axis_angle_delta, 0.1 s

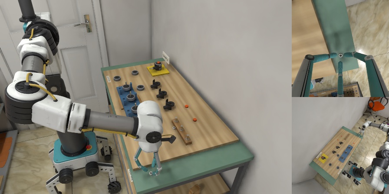R 367 -623 35, 1 0 -100, -71 -71 0, 26, tips 0 -19 199, 16 10 199, -17 10 200. Base. Camera 211 -1129 782, 22 78 -59, 96 -30 -3

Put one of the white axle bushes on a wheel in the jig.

position: 0.0 0.0 -0.6; thumb: 0.0 0.0 0.0; index: 0.0 0.0 0.0; middle: 0.0 0.0 -0.1
